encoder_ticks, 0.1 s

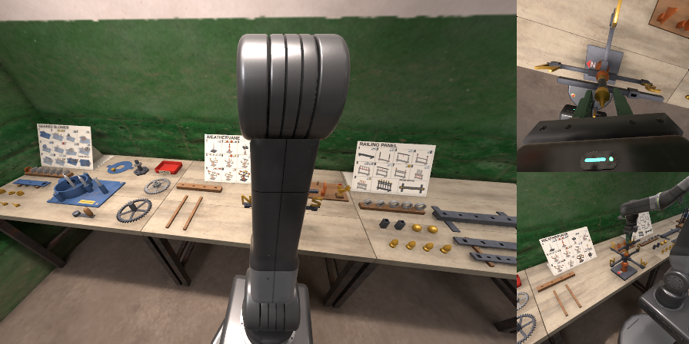R joints -6 14 97 0 69 166, 440 -24 291, -1 -1 -100, 35 -94 0, 38. Torso joints 421. Base. Head 7 38. Camera -83 11 736, 79 10 -61, 12 -99 0
1974,2212,3149,2044,2838,3937,38,421,0,0,2048,2129,2475

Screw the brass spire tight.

1974,2212,3150,2043,2837,3897,38,421,0,0,2048,2128,2475
